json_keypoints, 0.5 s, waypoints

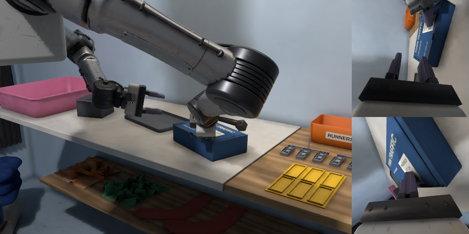R 514 -40 75, 47 59 -66, -41 -52 -75, 0. L 416 88 148, 89 -40 -20, -22 0 -97, 40. Base. Camera -91 -892 431, 48 83 -28, 86 -50 -1
{"right": {"points": [458.0, -109.8, 154.6, 518.2, -34.3, 82.6, 510.0, -44.7, 67.7]}, "left": {"points": [308.9, 136.1, 172.2, 409.1, 87.4, 118.4, 422.6, 87.7, 177.3]}, "base": [0.0, 0.0, 0.000]}

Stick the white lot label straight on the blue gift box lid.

{"right": {"points": [453.9, -114.7, 219.2, 522.0, -29.3, 161.2, 497.3, -60.8, 116.6]}, "left": {"points": [308.2, 136.7, 172.2, 408.4, 87.9, 118.5, 422.0, 88.2, 177.3]}, "base": [0.1, 0.0, 0.000]}
